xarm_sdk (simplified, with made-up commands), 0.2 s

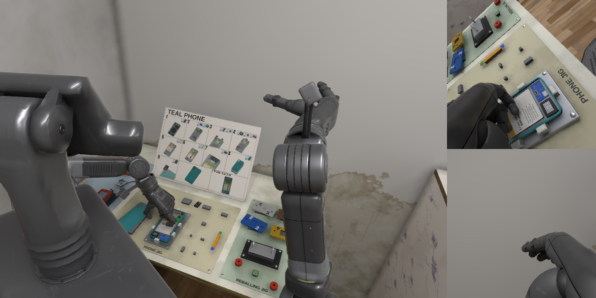R 456 29 592, 38 92 0, 92 -38 10, 96, tips 15 -12 123, 21 106 124, 4 106 125, -13 107 122, -28 104 102. L 317 390 25, -7 14 -99, -49 86 15, 36, tips 15 -10 114, 16 -79 112, 6 -44 74, -10 -40 66, -21 -39 60. Base. Camera -33 -291 814, 57 62 -54, 75 -66 5
right.set_servo_cartesian([456.4, 29.0, 591.5, 90.9, -84.1, 156.7])
right.set_gripper_position(850)
right.move_thumb(14.9, -12.1, 123.1)
right.move_index(21.1, 105.7, 124.2)
right.move_middle(3.9, 106.3, 125.3)
right.move_ring(-12.5, 106.7, 121.6)
right.move_little(-28.1, 104.4, 102.2)
left.set_servo_cartesian([317.2, 389.7, 24.9, 171.1, 0.2, -150.6])
left.set_gripper_position(319)
left.move_thumb(14.8, -10.4, 114.1)
left.move_index(15.8, -79.4, 111.8)
left.move_middle(6.0, -43.6, 74.3)
left.move_ring(-9.8, -39.9, 65.8)
left.move_little(-21.2, -38.9, 59.7)
base.move(0.0, 0.0, 0.0)

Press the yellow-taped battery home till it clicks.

right.set_servo_cartesian([456.4, 30.0, 591.5, 91.9, -84.2, 155.7])
right.move_thumb(14.9, -12.0, 123.1)
right.move_index(21.1, 105.6, 124.2)
right.move_ring(-12.6, 106.7, 121.6)
left.set_servo_cartesian([312.7, 392.2, 8.5, 170.0, -0.2, -150.6])
left.set_gripper_position(345)
left.move_thumb(14.9, -10.4, 114.1)
left.move_index(14.7, -84.7, 115.6)
left.move_middle(6.0, -43.6, 73.7)
left.move_ring(-9.9, -40.7, 65.2)
left.move_little(-21.0, -38.8, 59.7)
base.move(0.0, 0.1, 0.0)
